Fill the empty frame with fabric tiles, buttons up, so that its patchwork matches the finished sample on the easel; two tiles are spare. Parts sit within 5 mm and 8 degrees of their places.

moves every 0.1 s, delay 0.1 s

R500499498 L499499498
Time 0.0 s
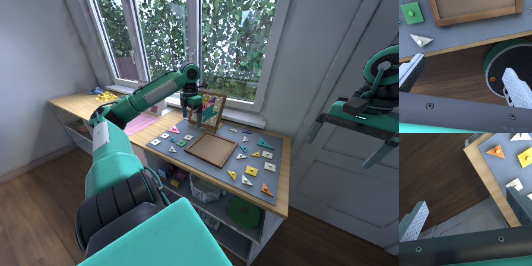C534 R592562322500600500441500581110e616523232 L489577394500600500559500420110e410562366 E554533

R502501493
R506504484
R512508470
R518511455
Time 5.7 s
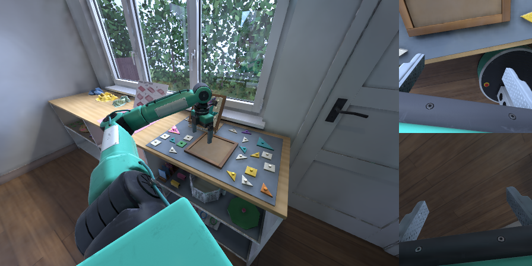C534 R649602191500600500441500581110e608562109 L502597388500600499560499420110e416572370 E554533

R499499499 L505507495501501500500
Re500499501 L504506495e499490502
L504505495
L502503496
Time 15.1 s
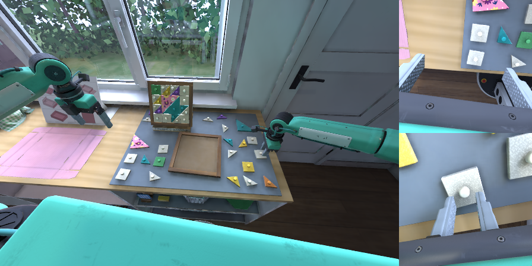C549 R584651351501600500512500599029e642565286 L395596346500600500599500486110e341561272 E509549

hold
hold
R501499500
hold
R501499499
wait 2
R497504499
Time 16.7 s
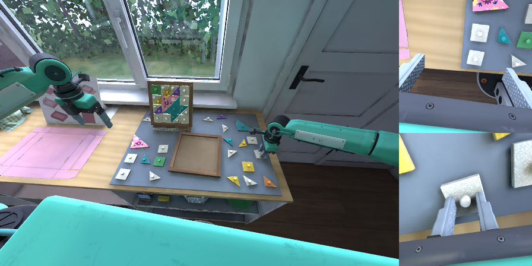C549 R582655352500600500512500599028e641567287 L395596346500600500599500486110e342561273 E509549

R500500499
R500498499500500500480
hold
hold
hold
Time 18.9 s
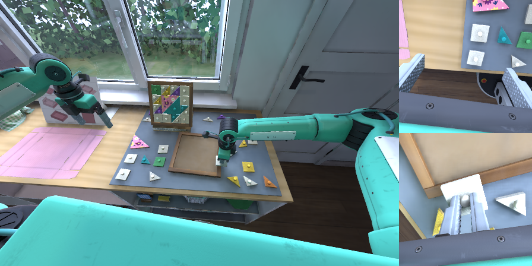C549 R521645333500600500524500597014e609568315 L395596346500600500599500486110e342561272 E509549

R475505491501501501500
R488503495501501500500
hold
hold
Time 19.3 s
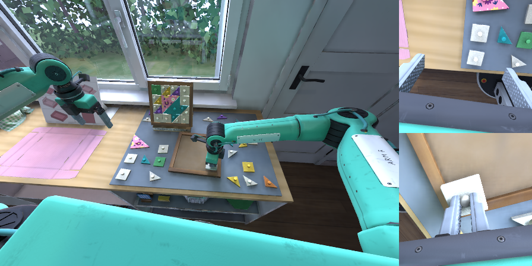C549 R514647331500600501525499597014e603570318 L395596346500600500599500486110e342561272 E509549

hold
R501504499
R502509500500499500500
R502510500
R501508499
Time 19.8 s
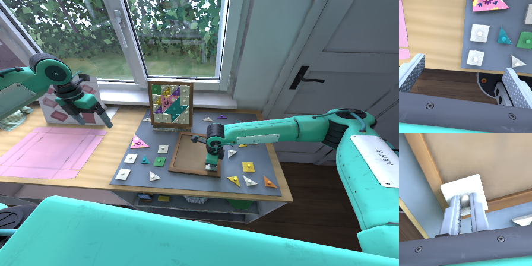C549 R514649332500600500524500597014e603572317 L395596346500600500599500486110e342561272 E509549

R501506498
R501506498
R501506499
R501506499
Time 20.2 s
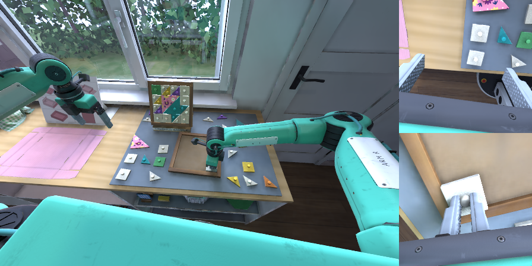C549 R514653331500600500524500597014e603574317 L395596346500600500599500486110e342561272 E509549

hold
hold
R501500498
R501499498500500500510
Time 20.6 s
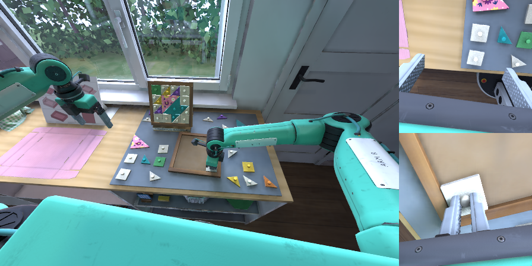C549 R514653331500600501524500597014e603574317 L395596346500600500599500486110e342561272 E509549

R501499498500500500507
hold
hold
R501498499
R501492499
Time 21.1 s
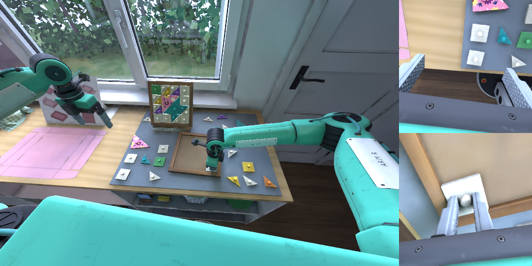C549 R514653331500600500524500597021e603574317 L395596346500600500599500486110e342561272 E509549

R502486499500500501508
R509482496e510487497
R520483491500501500500
R534489484
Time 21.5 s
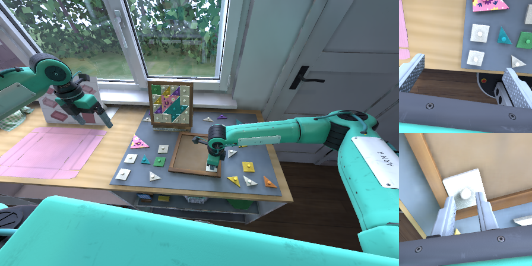C549 R517648330499600501524500597029e608569315 L395597346500600500599500486110e342561272 E509549

R546496479500501500500
R553499477500502500500
R555501476
R554504475500502500500e546494459
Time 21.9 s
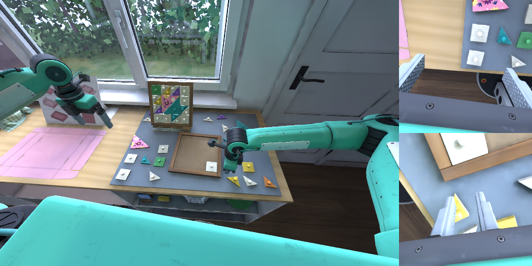C549 R537646322499600501527499596029e628567302 L395596346500600500599500485110e342561272 E509549

R550506477
R538507482
R526508488499501499500
R513505494
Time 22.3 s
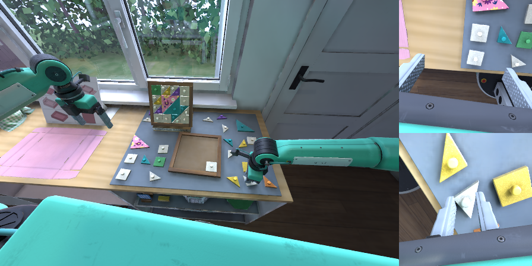C549 R555649314499600501528499596029e641567287 L395596346500600500599500486110e341561273 E509549

hold
hold
hold
R500505499
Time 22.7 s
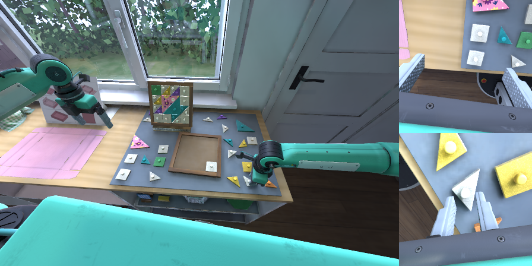C549 R557650313500600500529500596029e642567286 L395597346500600500599500486110e342561272 E509549

R499511500
R499512500
R500511499
R500508499
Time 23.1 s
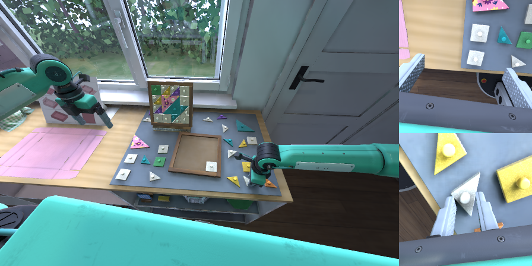C549 R557654313500600500529500596029e641570287 L395597346500600500599500486110e341561272 E509549

R501505499
hold
hold
R501500499
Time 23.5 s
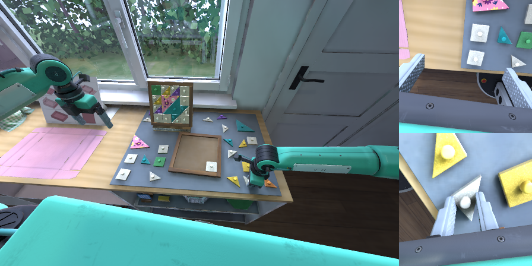C549 R557656313500600501529500596029e641570287 L395597346500600500599500486110e342561273 E509549

R501498499500500500480
hold
hold
hold
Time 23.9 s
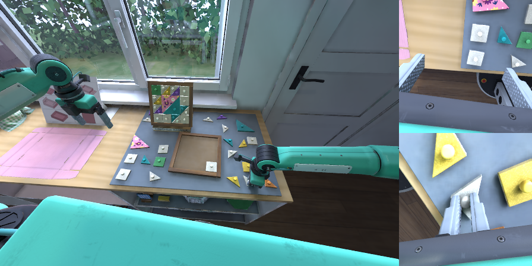C549 R557656313500600500529500596014e641570287 L395597346500600500599500486110e342561272 E509549

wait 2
R500491499
R499483499500499500500e500489502
R492478502500494500500e496487508
R482477505500487500500e487487518
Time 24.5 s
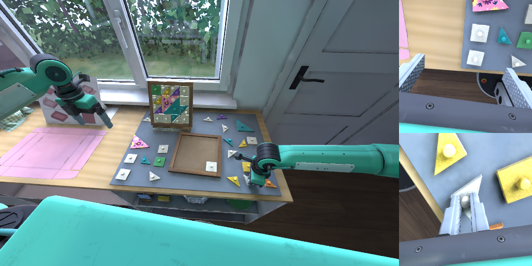C549 R556651313500600501527499596014e640566288 L395596346500600500599500486110e341561272 E509549

R467482510500478500500e474489532
R455489514500470500500
R449495516500465500500
R447498516500464501500
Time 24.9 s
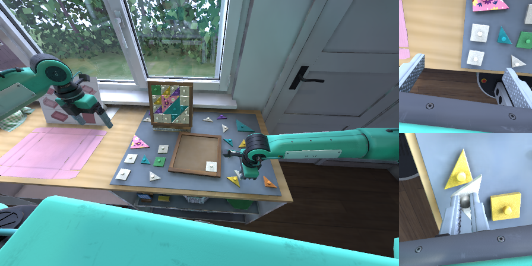C549 R541645318500600500490500600014e625563304 L395597346500600500599500486110e342561272 E509549

R446500516500464501500
R446501516501464501500e448500532
R448502516501464501500e449499527
R452503515501467501500e451500522
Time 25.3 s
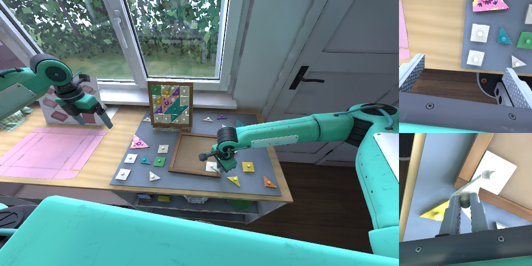C549 R517645325500600500440500580014e603564318 L395597346500600500599500486110e342561272 E509549

R464505511500475501500e462503515
R477505507500483500500e476506508
R489502503501491501500e489504503
hold
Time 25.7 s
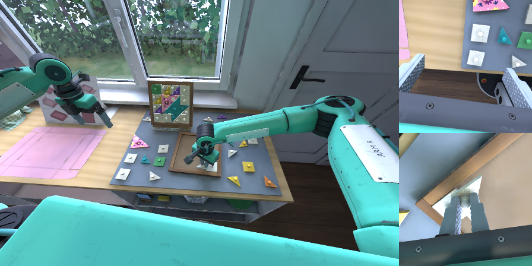C549 R503648330500600500417500555014e591565322 L395597346500600500599500486110e342561272 E509549

R501500499500500500500
hold
hold
R501504499
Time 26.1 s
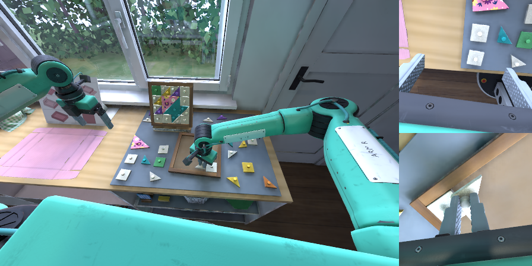C549 R502648330500600500416500554014e591565323 L395597346500600500599500485110e342561272 E509549

R501509499
R500510499
R500508499
R501507498
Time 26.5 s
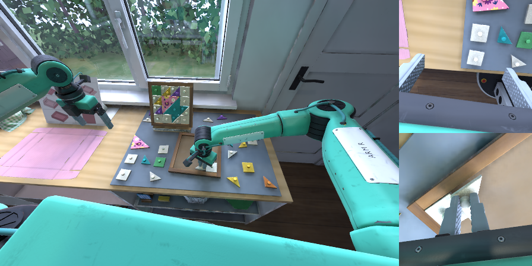C549 R502652330500600500416500554014e590568323 L395597346500600500599500486110e342561272 E509549

R502506498
R502505498
R502504498
hold
